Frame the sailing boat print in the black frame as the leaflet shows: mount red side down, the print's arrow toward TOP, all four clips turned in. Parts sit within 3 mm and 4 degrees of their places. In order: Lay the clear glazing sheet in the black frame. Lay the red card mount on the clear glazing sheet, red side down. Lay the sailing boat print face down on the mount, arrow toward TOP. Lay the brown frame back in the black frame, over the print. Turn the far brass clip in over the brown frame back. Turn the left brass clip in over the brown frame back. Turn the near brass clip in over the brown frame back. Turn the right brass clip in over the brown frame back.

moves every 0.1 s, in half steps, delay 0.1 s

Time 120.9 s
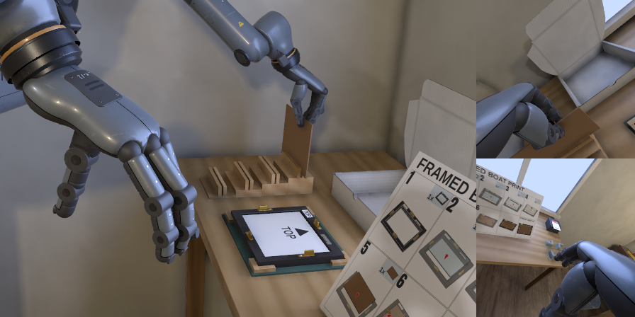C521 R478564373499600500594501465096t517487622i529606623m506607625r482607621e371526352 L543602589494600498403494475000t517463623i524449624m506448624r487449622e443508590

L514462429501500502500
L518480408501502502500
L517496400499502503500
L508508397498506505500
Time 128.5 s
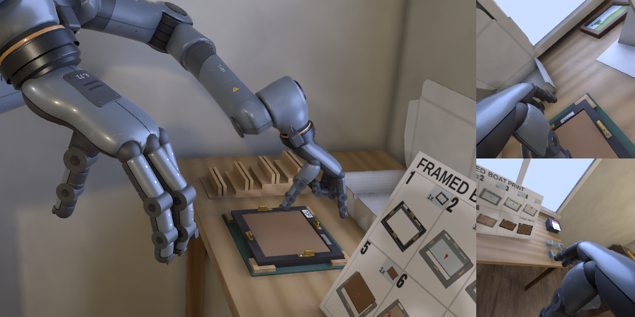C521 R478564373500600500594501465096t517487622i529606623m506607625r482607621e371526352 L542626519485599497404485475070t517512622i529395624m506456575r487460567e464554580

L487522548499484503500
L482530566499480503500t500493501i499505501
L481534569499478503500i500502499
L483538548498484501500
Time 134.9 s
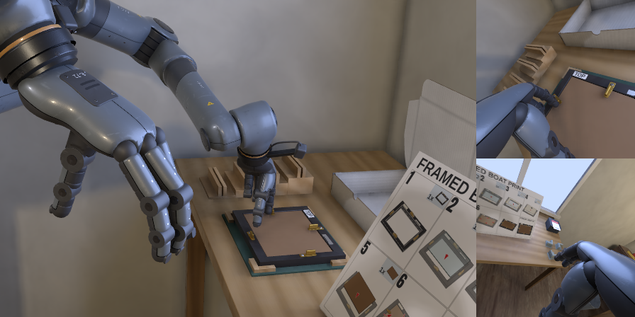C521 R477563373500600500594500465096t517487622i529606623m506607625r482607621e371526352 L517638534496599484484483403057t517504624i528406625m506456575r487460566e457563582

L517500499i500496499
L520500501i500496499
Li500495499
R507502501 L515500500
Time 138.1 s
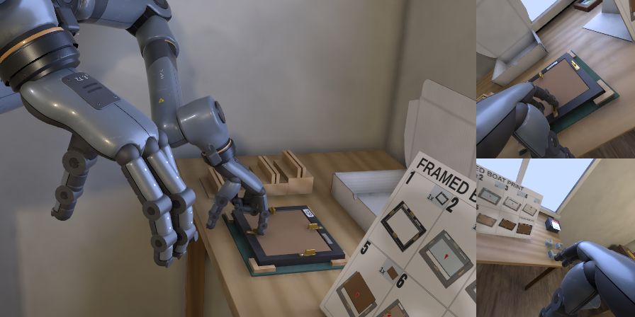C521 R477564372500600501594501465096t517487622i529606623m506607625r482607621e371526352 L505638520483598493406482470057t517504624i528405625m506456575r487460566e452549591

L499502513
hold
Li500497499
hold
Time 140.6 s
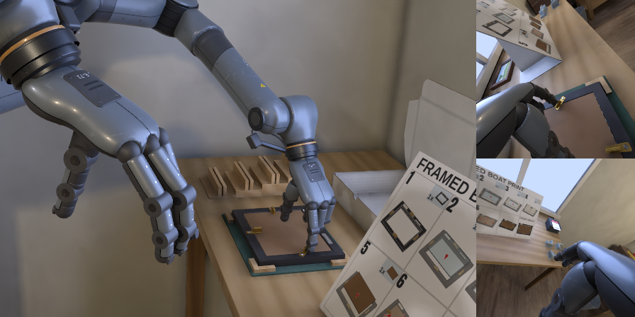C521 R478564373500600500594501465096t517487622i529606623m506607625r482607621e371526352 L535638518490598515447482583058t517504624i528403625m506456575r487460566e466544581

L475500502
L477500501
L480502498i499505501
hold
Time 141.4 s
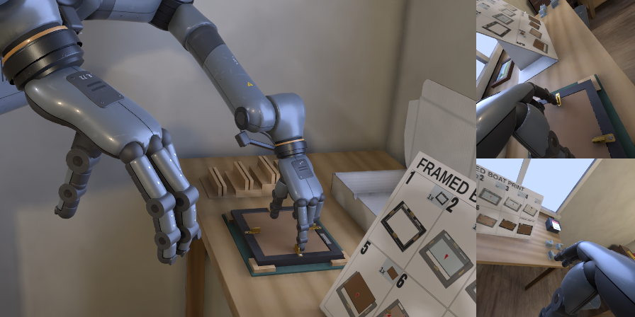C521 R478564373499600500594501465096t517487622i529606623m506607625r482607621e371526352 L531638519491598515446483582059t517504624i528401625m506456575r487460566e464543583

Li499508501
Li499508501
hold
Li499508501
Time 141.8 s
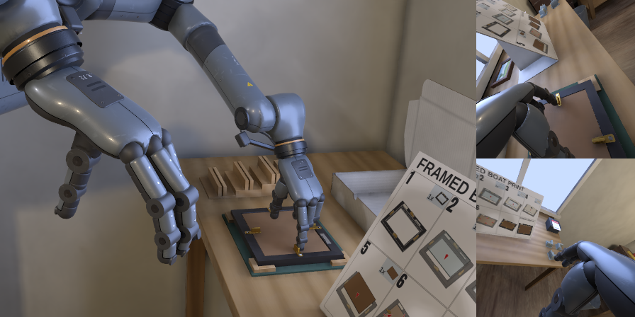C521 R478564373499600500594501465096t517487622i529606623m506607625r482607621e371526352 L531638519491599515446483582058t517504624i528402625m506456575r487460566e464543583

hold
hold
Li499506501
hold
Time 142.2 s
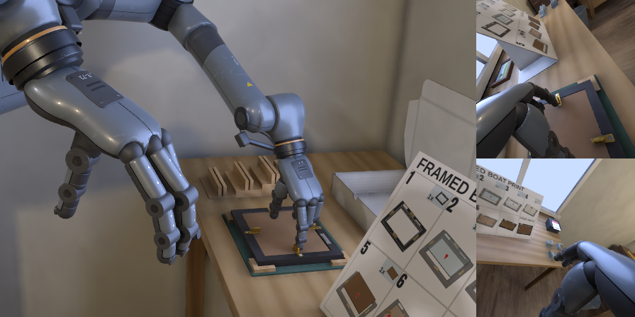C521 R478564373499600500594501465096t517487622i529606623m506607625r482607621e371526352 L531638519491598515446483583057t517504624i528405625m506456575r487460566e464543583

hold
L504496500
L513492501i500504501
L501480497i500501501
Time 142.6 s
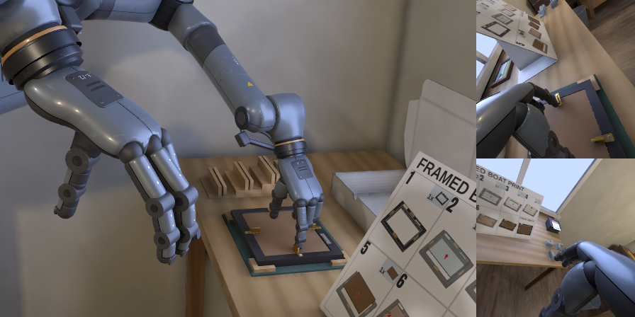C521 R478564373500600500594501465096t517487622i529606623m506607625r482607621e371526352 L532637519490598515447482583055t517504624i528409626m506456575r487460566e465543583

L482476492i500496500
L469490489i500495499
R498500501 L468506490
L481516497
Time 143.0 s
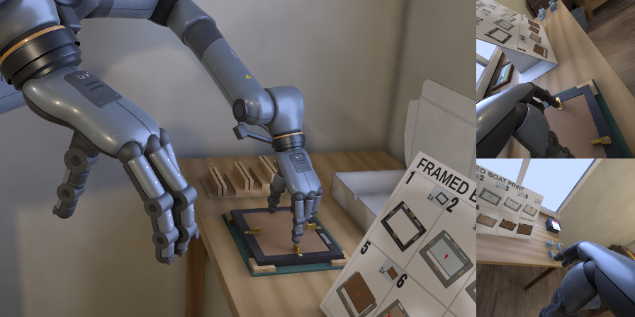C521 R478564373500600500594501465096t517487622i529606623m506607625r482607621e371526352 L527634517490598515447482583057t517504624i528405625m506456575r487460566e463540585

L499520503
L510514504
L513506505
hold
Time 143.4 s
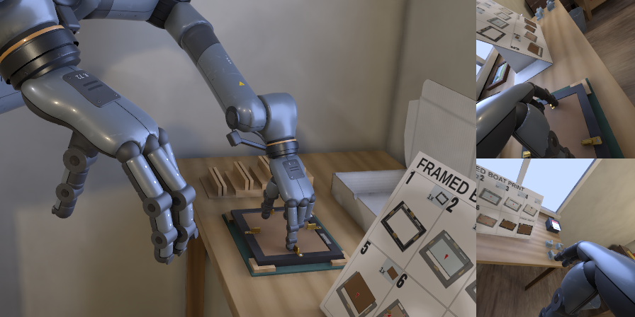C521 R478564373500600500594501465096t517487622i529606623m506607625r482607621e371526352 L527637518490598515448482583058t517504624i528404625m506456575r487460566e463542584

hold
hold
L496486500
L492470501500496500500
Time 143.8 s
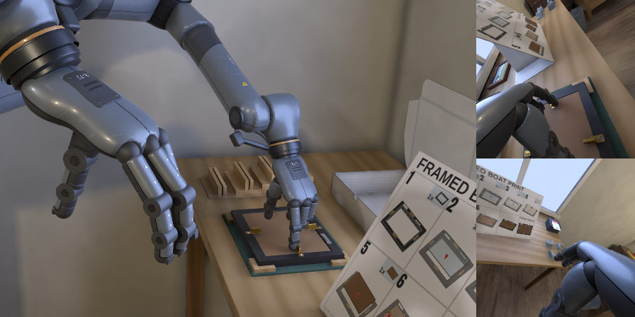C521 R477564373500600500594501465096t517487622i529606623m506607625r482607621e371526352 L528637518490598515448482583058t517504624i528404625m506456575r487460566e463542584

L500452522500482500500
L510438546500466500500
L518434564500454500500
L521442573500446500500
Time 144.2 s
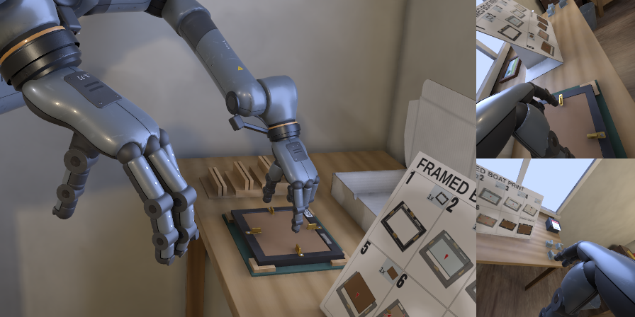C521 R478564373500600500594501465096t517487622i529606623m506607625r482607621e371526352 L528628523489598513437482576058t517504624i528404625m506456575r487460566e459535587

L524452579500442500500
L525460581500440500500
L523466577500442500500
L520470570500448500500
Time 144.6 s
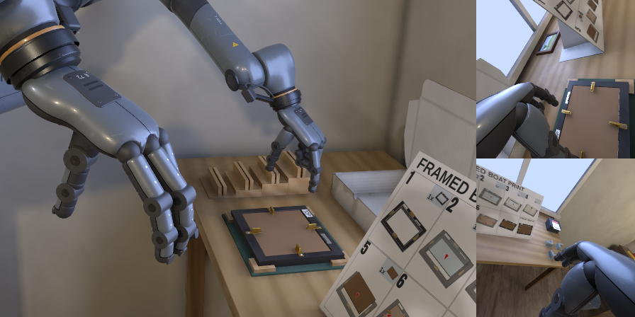C521 R478564373500600500594501465096t517487622i529606623m506607625r482607621e371526352 L534616542484598507409483537058t517504624i528404625m506456575r487460566e451522591

L516478556501458502500
L511486539501470502500
L506492519500484500500
hold
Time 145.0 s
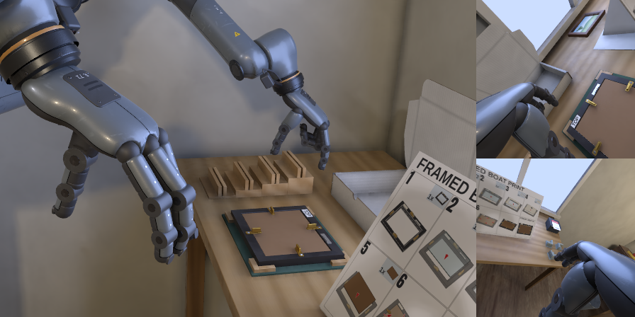C521 R477564373500600500594501465096t517487622i529606623m506607625r482607621e371526352 L537612551482598502402482512058t517504624i528404625m506456575r487460566e450519591

hold
hold
L500500500
hold
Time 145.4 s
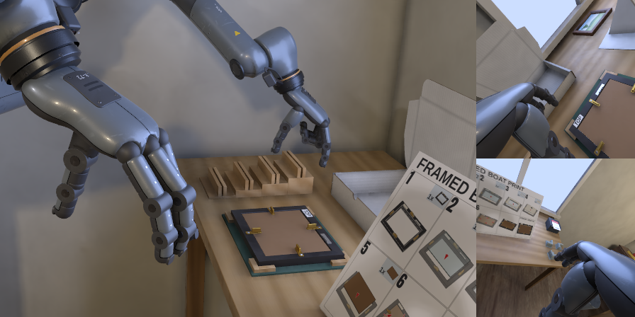C521 R477564373500600500594501465096t517487622i529606623m506607625r482607621e371526352 L537611552482598502402482510058t517504624i528404625m506456575r487460566e449519591

hold
hold
hold
hold
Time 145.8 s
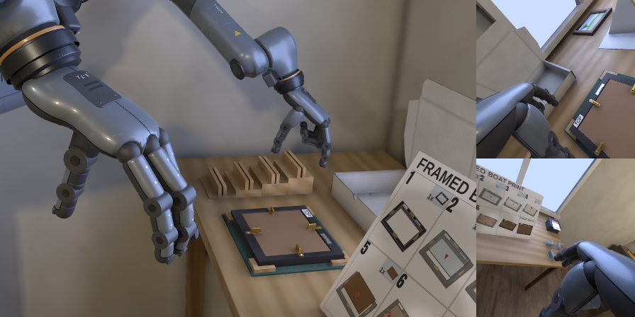C521 R478564373500600500594501465096t517487622i529606623m506607625r482607621e371526352 L537611552482598502402482510058t517504624i528404625m506456575r487460566e449519591

done
